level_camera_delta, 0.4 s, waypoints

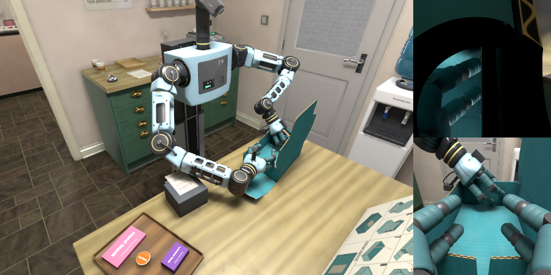R 235 567 745, 59 3 80, 81 -1 -59, 43, tips 18 -30 131, 19 29 131, -19 30 132, -19 -30 131. L 384 627 880, 55 70 -46, 65 -1 76, 5, tips 18 14 130, 19 -7 128, -19 -7 130, -19 14 130. Base. Camera 663, -1 55 83, 100 1 0

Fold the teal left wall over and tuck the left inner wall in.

R499483497500499499493t500505500i500495500m500495499r500504500 L501508501497501497501t500501500i500499500m500499500r500501500 B500500500
